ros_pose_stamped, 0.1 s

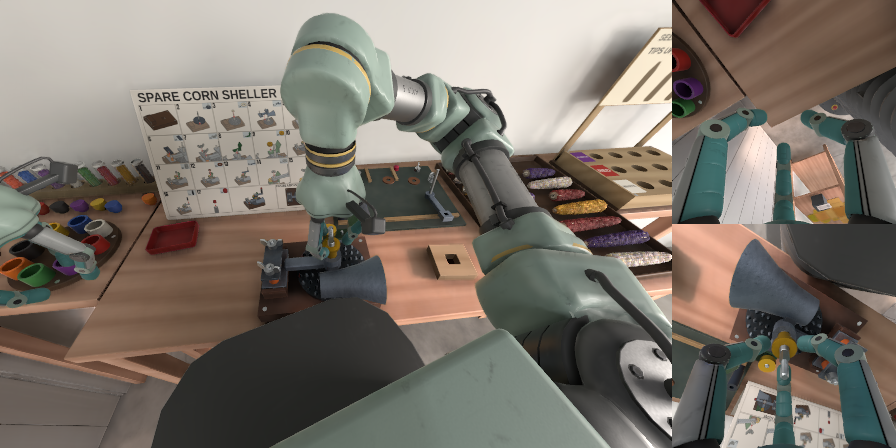R 327 -113 129, 1 1 -100, 31 95 1, 35, tips 0 -26 146, 23 13 146, -22 13 146. L 395 267 148, 1 0 -100, -27 -96 -1, 45, tips 0 30 146, 27 -15 147, -26 -16 146. Base. Head -22 47. Camera 99 -29 430, 63 -26 -73, -37 -93 0
right_pose: {position: {x: 0.3270, y: -0.1129, z: 0.1295}, orientation: {x: 0.158, y: 0.987, z: 0.003, w: 0.004}}
right_gripper: {position: 0.0355}
right_thumb: {thumb_x: 0.0000, thumb_y: -0.0260, thumb_z: 0.1463}
right_index: {index_x: 0.0226, index_y: 0.0131, index_z: 0.1463}
right_middle: {middle_x: -0.0217, middle_y: 0.0126, middle_z: 0.1461}
left_pose: {position: {x: 0.3947, y: 0.2673, z: 0.1482}, orientation: {x: -0.991, y: 0.136, z: -0.003, w: 0.002}}
left_gripper: {position: 0.0449}
left_thumb: {thumb_x: 0.0000, thumb_y: 0.0304, thumb_z: 0.1464}
left_index: {index_x: 0.0267, index_y: -0.0152, index_z: 0.1469}
left_middle: {middle_x: -0.0259, middle_y: -0.0156, middle_z: 0.1461}
base: {forward: 0.0000, left: 0.0000, turn_left: 0.000}
head: {pan: -0.384, tilt: 0.821}

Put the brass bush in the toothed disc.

right_pose: {position: {x: 0.3268, y: -0.1128, z: 0.1334}, orientation: {x: 0.157, y: 0.988, z: 0.003, w: 0.003}}
right_gripper: {position: 0.0377}
right_thumb: {thumb_x: 0.0000, thumb_y: -0.0270, thumb_z: 0.1462}
right_index: {index_x: 0.0228, index_y: 0.0135, index_z: 0.1462}
right_middle: {middle_x: -0.0233, middle_y: 0.0130, middle_z: 0.1464}
left_pose: {position: {x: 0.3948, y: 0.2674, z: 0.1482}, orientation: {x: -0.991, y: 0.136, z: -0.003, w: 0.003}}
left_gripper: {position: 0.0450}
left_thumb: {thumb_x: 0.0000, thumb_y: 0.0307, thumb_z: 0.1464}
left_index: {index_x: 0.0268, index_y: -0.0154, index_z: 0.1469}
left_middle: {middle_x: -0.0261, middle_y: -0.0161, middle_z: 0.1462}
base: {forward: 0.0001, left: 0.0000, turn_left: 0.000}
